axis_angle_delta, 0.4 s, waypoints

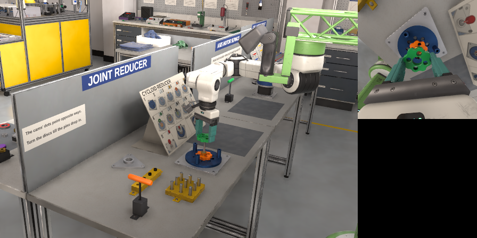R 660 80 967, 0 0 -100, 85 -53 0, 65. Base. Camera 364 1418 1570, 27 -89 -36, -95 -31 4

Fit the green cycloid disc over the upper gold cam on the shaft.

position: 0.1 0.0 -1.6; rotation: 0.22 0.30 0.93 0.2; gripper: 5.5
base: 0.0 0.0 0.0
